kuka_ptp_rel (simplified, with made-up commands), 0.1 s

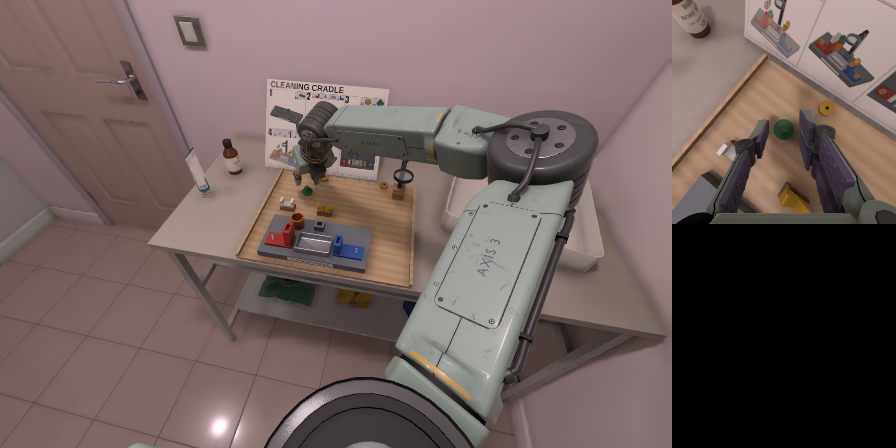R joints 26 109 -104 98 -90 48 36, 814 262 69, 39 32 -86, 63 -77 0, 36. Torso joints 547. Camera 232 21 568, 65 18 -74, 26 -96 0

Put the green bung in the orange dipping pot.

PTP_REL {A1 -0.47, A2 -0.67, A3 -0.69, A4 -0.31, A5 -0.83, A6 -0.45, A7 0.37}
